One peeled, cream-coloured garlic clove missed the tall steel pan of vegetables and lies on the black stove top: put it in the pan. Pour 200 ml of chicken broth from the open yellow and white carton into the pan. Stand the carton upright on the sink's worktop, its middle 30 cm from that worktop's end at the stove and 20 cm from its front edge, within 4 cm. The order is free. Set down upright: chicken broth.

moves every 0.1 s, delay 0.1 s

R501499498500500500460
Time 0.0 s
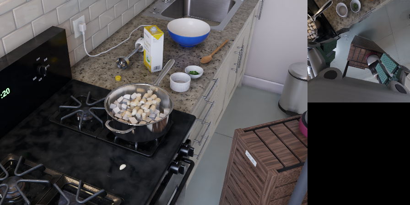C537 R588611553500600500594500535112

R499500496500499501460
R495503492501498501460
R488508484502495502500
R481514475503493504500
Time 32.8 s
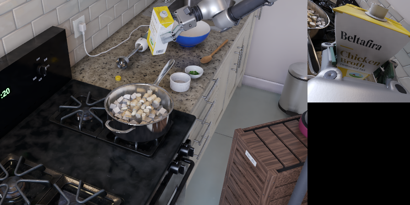C537 R509661586410536476463467587085

R522529543487499495500
R521533542486499495500
R520534541487498495500
R519535536488499496500
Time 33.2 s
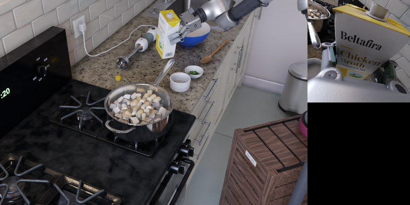C537 R517674603413538467460487591085

R517534531490499496500
R512531521492500497500
R507526514495500498500
R503518505
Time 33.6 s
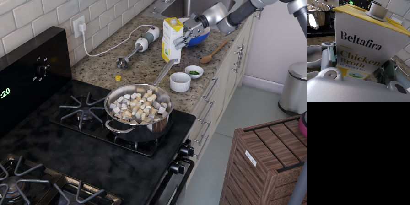C537 R522688613415537462459499591085

R502510502
R501503499
R501500499
hold
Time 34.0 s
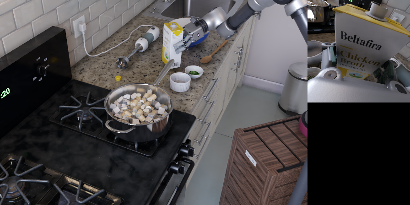C537 R522691613415537462459500591085

hold
hold
hold
hold
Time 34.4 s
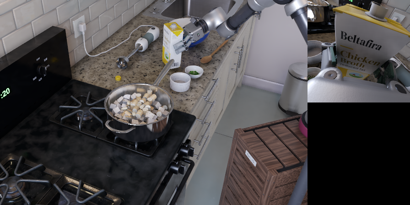C537 R522692614416537462459500591085

R500497498
hold
hold
hold
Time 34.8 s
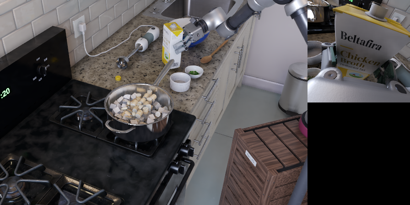C537 R522691613416537462459500591085

R501498499
R501501499
R501504500
R500506500499499500500
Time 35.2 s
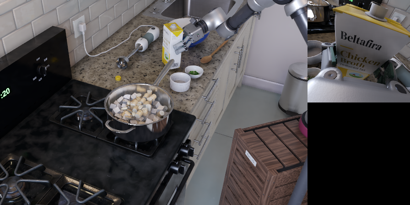C537 R522693613416537462459500591085

R500506500499499500527
hold
R502500499
hold
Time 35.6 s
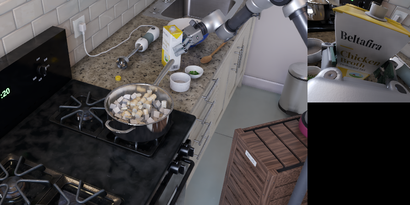C537 R522695613416537461458500591085

hold
hold
R500499499
hold
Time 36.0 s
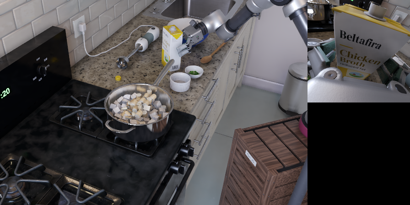C537 R522695613416537461458500591112

hold
hold
R506496502
R513493505
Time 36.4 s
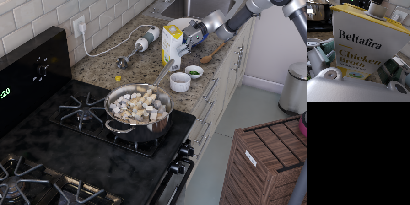C537 R522695614416537461458501591112

R523489509501501500500
R528486511
R529478512
R525475510
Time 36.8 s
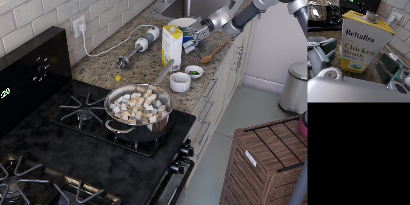C537 R532690618415538462459500591112

R517474507
R509480504
R504487501
R501494499
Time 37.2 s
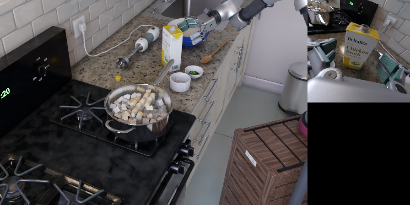C537 R537682620416538462459500591112

hold
hold
hold
R501499499
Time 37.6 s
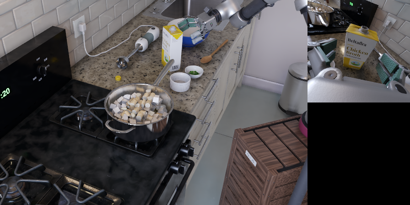C537 R537682620416538462459500591112

hold
hold
hold
hold
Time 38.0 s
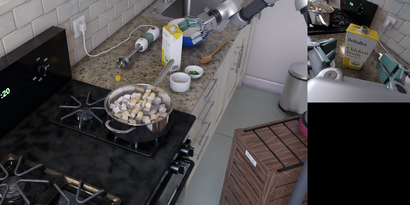C537 R537682620416538462459500591112

hold
hold
hold
hold
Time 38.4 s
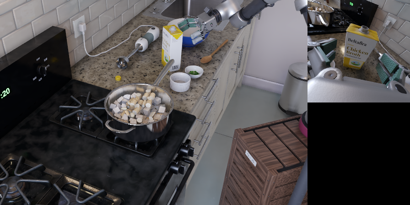C537 R537682620416538462459500591112

hold
hold
hold
hold
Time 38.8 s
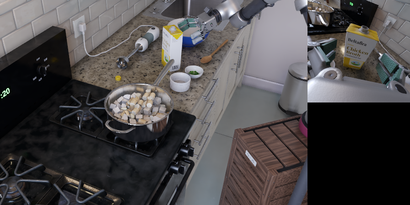C537 R537682620416538462459500591112

hold
hold
hold
hold
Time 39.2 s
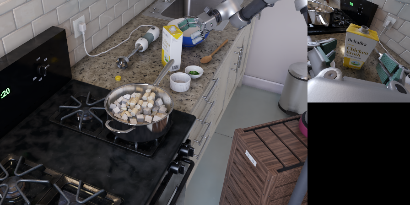C537 R537682620416538462459500591112

done
